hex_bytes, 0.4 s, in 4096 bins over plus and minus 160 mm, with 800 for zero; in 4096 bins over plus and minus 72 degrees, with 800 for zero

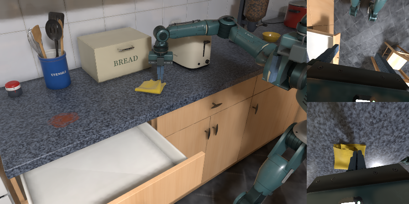R 30 545 1091, -1 100 0, 100 1 -4, 2. L 348 302 546, 0 100 0, 57 0 -82, 110. Camera 1503, 0 54 84, 100 1 0

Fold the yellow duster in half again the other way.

7C77CB79C800800790FFF800800800800800800000
